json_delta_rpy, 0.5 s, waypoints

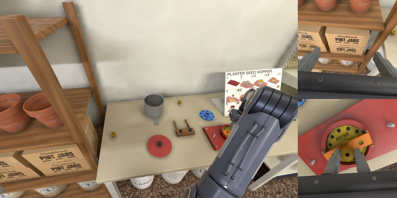R 284 -674 938, 0 0 -100, -62 -78 0, 29. L 329 341 1138, 80 -17 -57, -23 -97 -4, 110. Base. Camera 48 -36 1548, 70 -31 -64, -41 -91 0

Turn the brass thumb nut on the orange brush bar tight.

{"right": {"position": {"x": 0.8, "y": -0.4, "z": 1.2}, "rotation": {"roll": 0.0, "pitch": 0.0, "yaw": 12.3}, "grip": 0.38}, "left": {"position": {"x": 0.6, "y": 0.5, "z": -1.0}, "rotation": {"roll": -0.1, "pitch": 0.0, "yaw": 0.0}}, "base": {"forward": -0.2, "left": 0.2, "turn_left": 0.0}}
